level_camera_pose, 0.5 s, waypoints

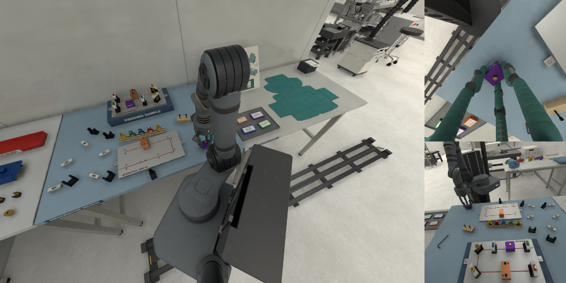R -35 635 438, 0 100 1, -94 0 -34, 43. Base. Camera 665, 0 81 58, 100 0 0
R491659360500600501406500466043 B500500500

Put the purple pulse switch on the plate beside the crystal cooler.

R477651355500600501406500466034 B500500499
